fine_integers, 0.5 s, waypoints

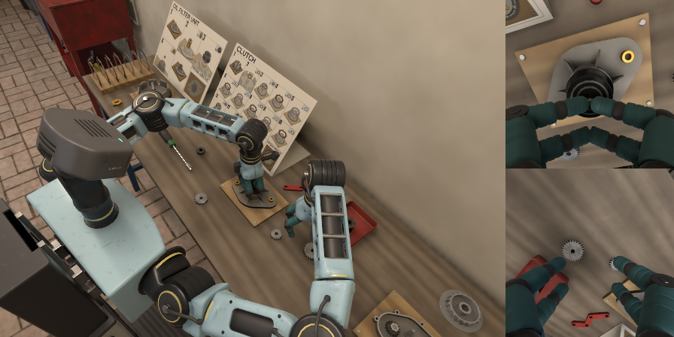R 395 -317 141, 0 0 -100, -55 84 0, 55, tips 18 -36 131, 19 35 131, -19 35 131, -19 -35 131. L 442 -81 64, 1 0 -100, -45 -89 0, 1, tips 19 8 108, 19 -9 109, -19 -5 108, -19 6 108. Base. Camera -21 -451 850, 51 40 -76, 66 -75 5
39524,-31746,14051,-8966,30087,-52,5460,1846,-3552,13074,1857,3528,13114,-1857,3537,13117,-1857,-3530,13135,44202,-8117,6381,30537,-7277,104,74,1855,837,10815,1857,-857,10857,-1857,-523,10753,-1857,561,10751,0,0,0

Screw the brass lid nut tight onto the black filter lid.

39556,-31781,13999,-8969,30095,-78,5540,1842,-3561,13072,1857,3497,13111,-1857,3605,13112,-1857,-3555,13134,45397,-7131,6225,24720,-19402,23,0,1855,87,10265,1857,446,9757,-1857,538,9899,-1857,-499,9897,50,8,3
